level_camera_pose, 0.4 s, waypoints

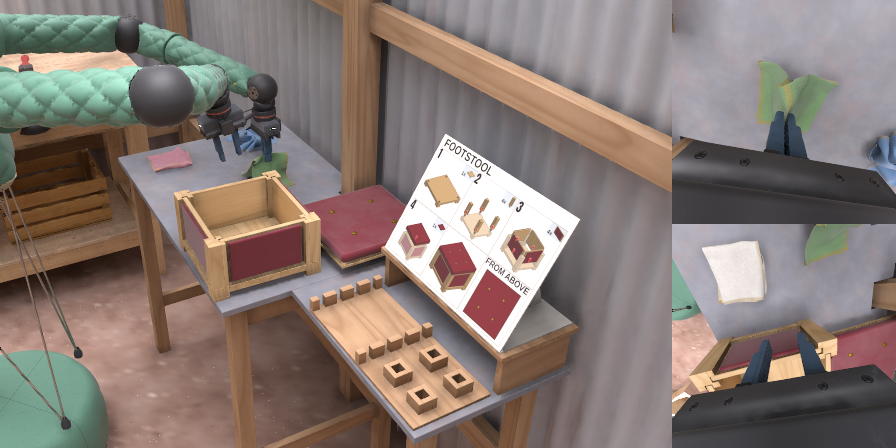R -273 892 1773, 15 98 9, 86 -17 48, 36. L -198 1017 1999, 3 100 -7, -48 8 87, 3. Base. Camera 1103, 0 53 85, 100 -1 0
R432723693515598509586483548036 L450754750503600493452508587003 B500500500

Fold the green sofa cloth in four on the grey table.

L452750742512597477453526585005
